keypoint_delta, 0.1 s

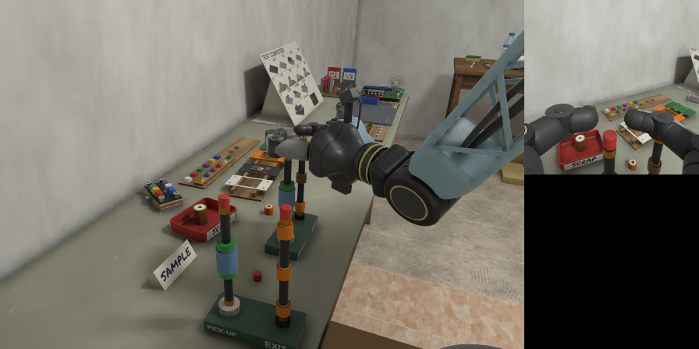R 47 239 674, -60 2 80, 80 4 60, 26, tips 0 -26 158, 30 125 157, 0 23 161, -30 125 157. Camera 499, 0 43 90, 100 0 0

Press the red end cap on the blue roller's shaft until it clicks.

R500485500497500498505500504t500500500i500500500m500500500r500500500
